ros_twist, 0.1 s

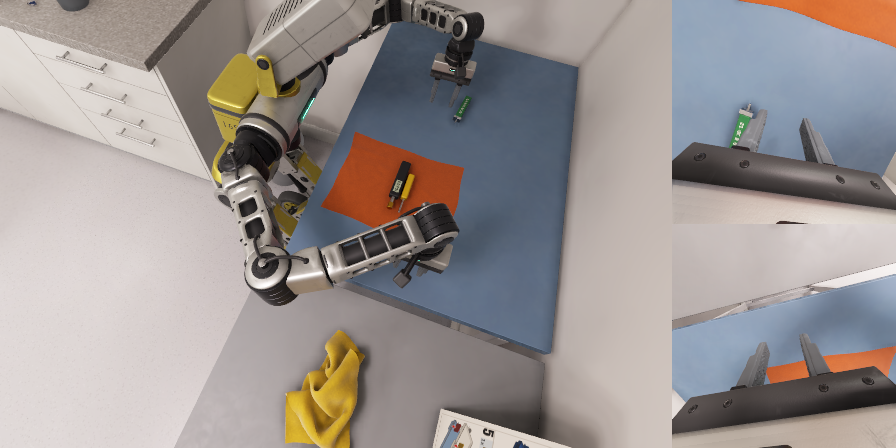R 468 -283 981, 0 0 -100, -100 0 0, 44. L 425 275 938, 3 -19 -98, -100 -1 -3, 47. Base. Camera 387 -589 1719, -13 42 -90, 93 35 3

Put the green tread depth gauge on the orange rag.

right_twist: {linear: {x: 0.000, y: 0.000, z: 0.000}, angular: {x: 0.00, y: 0.00, z: 0.00}}
right_gripper: {position: 0.044}
left_twist: {linear: {x: 0.154, y: 0.151, z: 0.006}, angular: {x: 0.48, y: 0.03, z: -0.49}}
left_gripper: {position: 0.047}
cmd_vel: {linear: {x: 0.000, y: 0.000}, angular: {z: 0.00}}
